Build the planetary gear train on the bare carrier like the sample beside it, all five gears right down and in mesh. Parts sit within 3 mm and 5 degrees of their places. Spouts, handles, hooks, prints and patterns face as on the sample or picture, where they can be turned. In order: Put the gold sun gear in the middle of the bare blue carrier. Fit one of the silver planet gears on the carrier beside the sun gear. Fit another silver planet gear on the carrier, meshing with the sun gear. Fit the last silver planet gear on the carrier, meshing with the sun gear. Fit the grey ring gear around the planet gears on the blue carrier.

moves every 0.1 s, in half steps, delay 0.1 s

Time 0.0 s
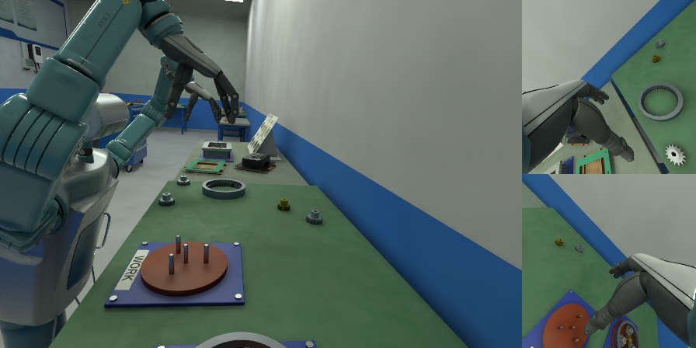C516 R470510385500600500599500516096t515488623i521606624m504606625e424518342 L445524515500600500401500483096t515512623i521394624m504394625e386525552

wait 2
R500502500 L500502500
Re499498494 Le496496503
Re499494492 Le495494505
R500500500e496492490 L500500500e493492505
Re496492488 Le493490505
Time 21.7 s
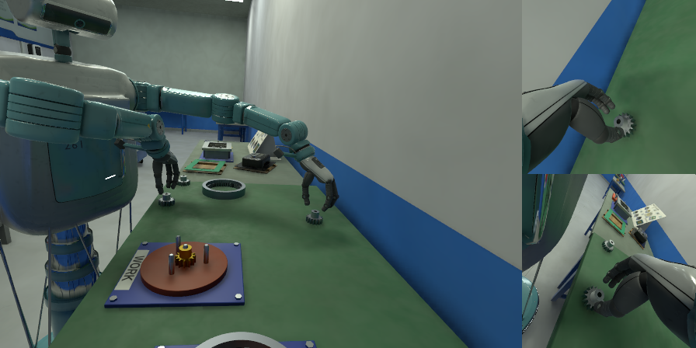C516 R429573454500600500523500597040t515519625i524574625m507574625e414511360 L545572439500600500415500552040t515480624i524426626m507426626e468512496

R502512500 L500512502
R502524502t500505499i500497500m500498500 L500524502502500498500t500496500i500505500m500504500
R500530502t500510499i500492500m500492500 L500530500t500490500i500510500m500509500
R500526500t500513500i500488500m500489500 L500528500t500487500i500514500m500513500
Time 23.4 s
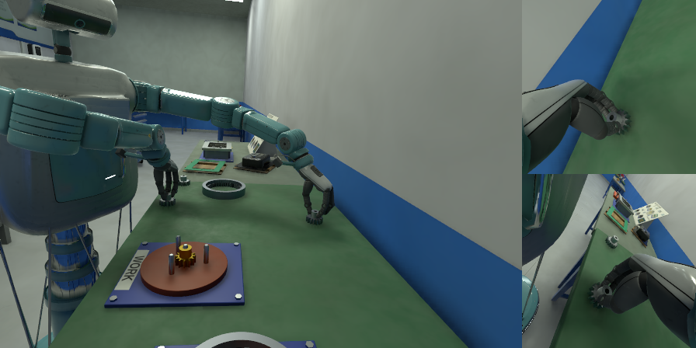C516 R430579455500600500523500597014t515533623i524561625m506562624e414515361 L545578439501600501415500552014t515468624i524439626m507439625e468514496

Rt502526489i497487495m499487494 L500442500500504500500t502478492i497513495m499510496
L497420496500508500500t502477491e502458510
Rt503525490i498488496m499488495 L483414482500510500500e502452512
L467424467500512500500t503478492e500456512
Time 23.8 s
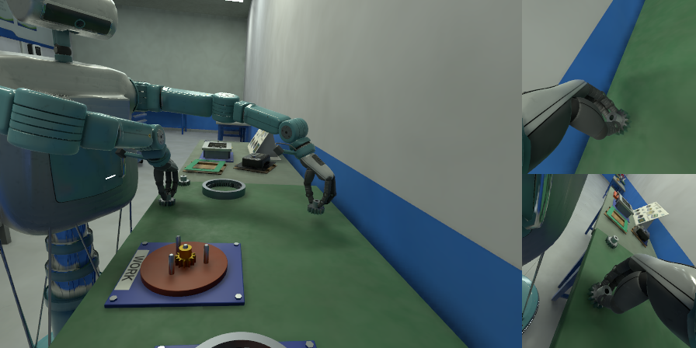C516 R430579455500600500523500597014t515533623i523561625m507563624e414515361 L544565439501600501417500556014t515468624i524439625m506439625e469507498

L445452448500514502500e499468508
Rt502524491 L431474432500516502500e500476498
L421492423500516500500e499486494
L421496421498518500500t503480493i498512496m500509497e500488486
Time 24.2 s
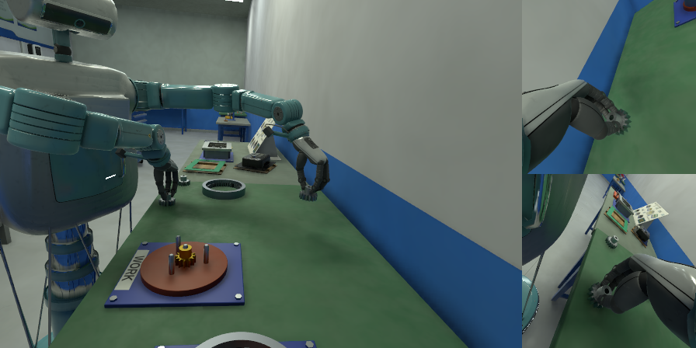C516 R430579455500600500523500597015t515532624i524561625m507563624e414515361 L532557427500600501423500564014t515468624i524439626m506439625e468501498

L421498421498518502500e499490478
Rt503523491i498489496 L421498423500518502500e498490472
L421498423500520500500t502481493m500508496e499494466
L421498423500520500500t502482494i497511496e496498464
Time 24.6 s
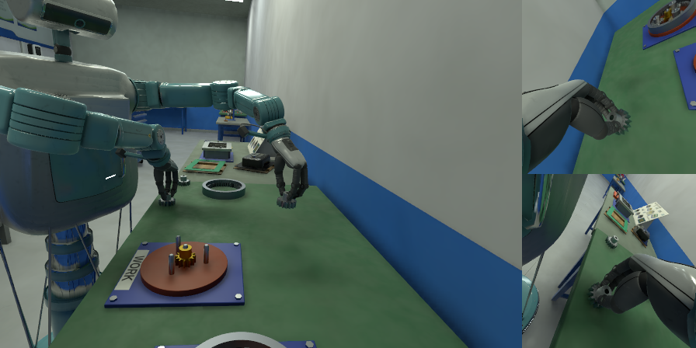C516 R430579455500600500523500597015t515532624i524561625m507563624e414515361 L515557410500600500432500574014t515468624i525439626m506439625e468500493

L421498421498518500500t501483494m500507496e495496456
L419498421498518502500e493492453
R500500500t503524490 L421498423500518502500i498511496
L421498423500516500500t502481494i498512496m500508497
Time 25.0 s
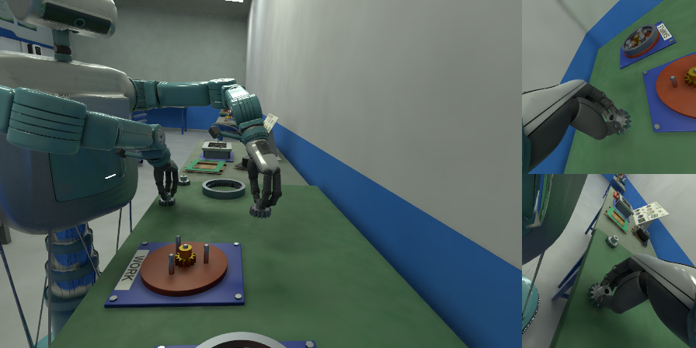C516 R429579455500600500523500597015t515532624i524561625m507563624e414515361 L498557394500600500443500582015t515468624i524439626m506439625e467499482

L421498423500516500500t502480493
L424498425498514500500t502479492i498513495m500509496
Ri497488496m499487494 L435502435498512500500e481498444
L448510449500508500500t502480493
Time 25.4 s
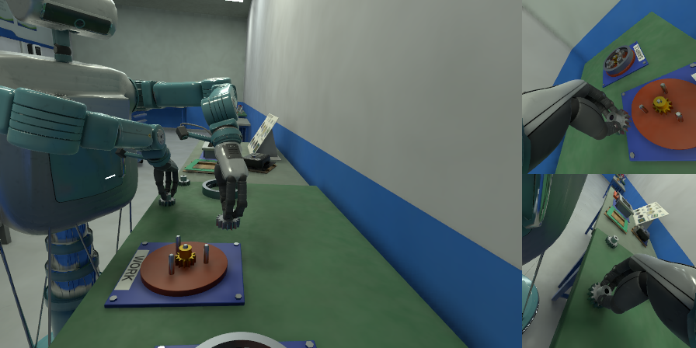C516 R430579454500600500523500597014t515532623i524561625m507563624e414515361 L482557377500600500453500588014t515468624i524439626m507439625e463499470

L467516471500504500500i497512496
L486520488
L497516496498502500500
L500512498
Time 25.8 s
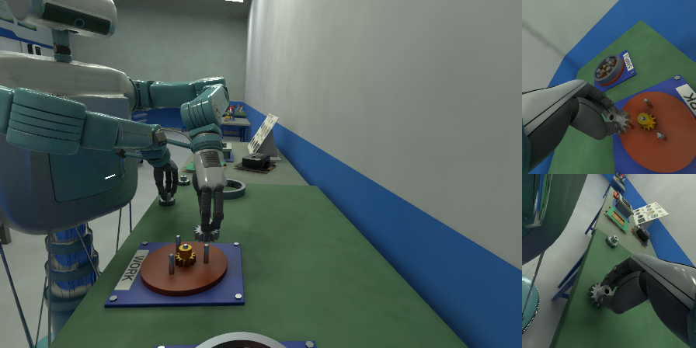C516 R430579455500600500523500597015t515532623i523561625m507563624e414515361 L476561372500600500455500589014t515468624i524439626m507439625e462501466

L500506500500500500500
hold
hold
Lt503481494m499508497
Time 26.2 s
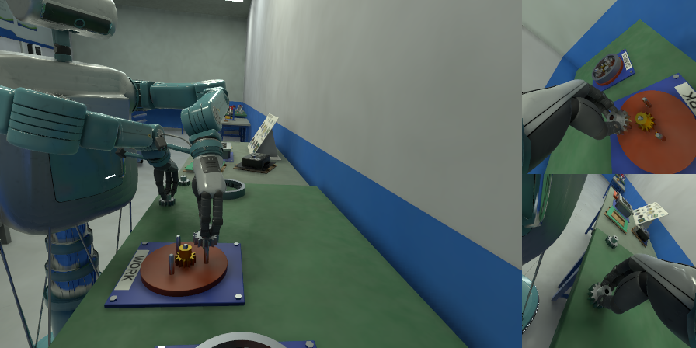C516 R430579454500600500523500597015t515532623i523561625m507563624e414515361 L476562372500600500456500590015t515468624i524439626m507439625e462502466

hold
hold
L500504500499498496500
L500510500497498494500t502482494i498512496
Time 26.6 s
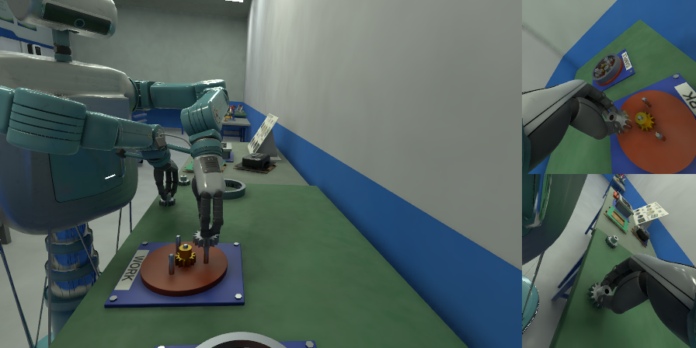C516 R430579454500600500523500597015t515532623i523561625m507563624e414515361 L476562372500600500455500589014t515468624i524439626m506439625e462502466

L498516500
L500518502m500507497
L500524500
L500528500
